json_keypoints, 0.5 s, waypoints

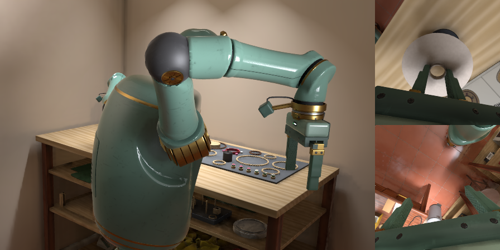R 324 -422 278, 0 0 -100, 0 100 0, 110. L -86 756 95, 1 -1 -100, 22 98 0, 33. Base. Camera -35 -1240 565, 14 97 -22, 99 -13 5
{"right": {"points": [323.8, -422.5, 397.8, 323.6, -487.2, 277.7, 323.8, -357.2, 278.0]}, "left": {"points": [-87.4, 756.3, 214.9, -80.4, 781.6, 94.8, -92.1, 729.8, 95.0]}, "base": [0.0, 0.0, 0.000]}

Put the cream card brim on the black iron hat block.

{"right": {"points": [323.8, -422.4, 398.0, 323.6, -487.2, 277.9, 323.8, -357.2, 278.1]}, "left": {"points": [-131.5, 770.1, 201.2, -127.0, 791.8, 81.3, -136.5, 749.7, 81.1]}, "base": [0.0, -0.1, 0.000]}
